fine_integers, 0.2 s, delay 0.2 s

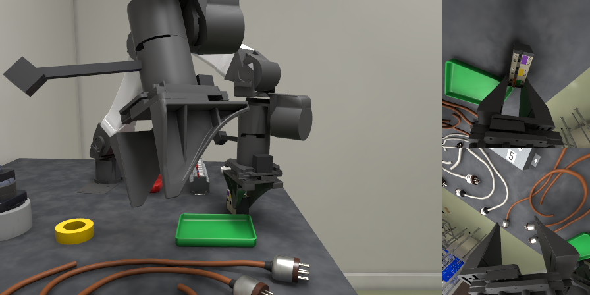R 332 -203 161, 28 -29 -92, -67 62 -40, 66. L 404 133 27, 0 -1 -100, 91 42 0, 24. Camera 426 -495 264, -10 97 -20, 99 11 3
33207,-20318,16062,-11713,27021,-5821,6600,40368,13346,2733,16884,26441,-94,2445

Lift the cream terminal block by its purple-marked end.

30942,-17255,17475,-14861,24312,-7491,6600,39391,12357,6265,15965,27274,-1040,1968
